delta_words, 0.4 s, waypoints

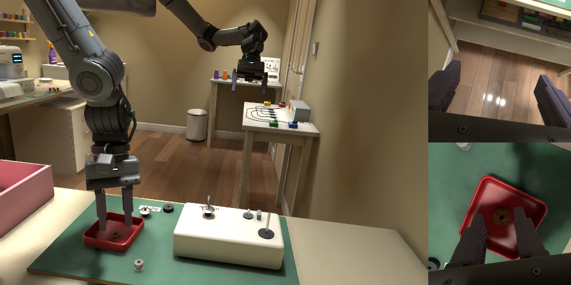R -168 344 485, 9 97 -21, -92 0 -40, 36. L 131 155 1009, -7 72 -69, -100 -3 7, 94. Base. Camera 1190, 2 33 94, 100 -7 0

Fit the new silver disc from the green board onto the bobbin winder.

R right 27 up 24 away 51 tipnear 3 ccw 8 tipright 2 L right 0 B500500500
